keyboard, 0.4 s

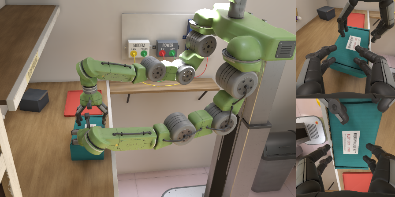R -208 730 1042, 4 100 0, -99 4 -12, 89, tips 18 -46 147, 18 59 146, -18 56 146, -18 -45 147. L -223 729 939, -33 52 79, 93 2 37, 45, tips 18 31 147, 18 -30 147, -18 -35 147, -18 30 147. Base. Camera 851, 2 50 86, 100 -5 0

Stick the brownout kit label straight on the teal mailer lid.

R> d25 r22 w36 k2 j15 thumb 0 -2 0 index 0 -9 2 middle 0 -4 1 ring 0 -2 0 L> d22 r25 s22 z45 thumb 0 15 0 index 0 -16 0 middle 0 -12 1 ring 0 14 0
